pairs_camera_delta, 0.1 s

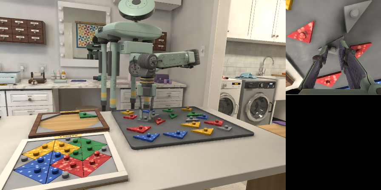R 13 92 876, -4 98 19, 100 4 -3, 26. Base. Camera 293, 4 -98 -19

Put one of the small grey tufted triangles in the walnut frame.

position x=+0 y=+0 z=+0 rotation rx=+0.0 ry=-0.5 rz=-0.1 grip=-26 | base forward=+0 left=+0 turn_left=+0.0
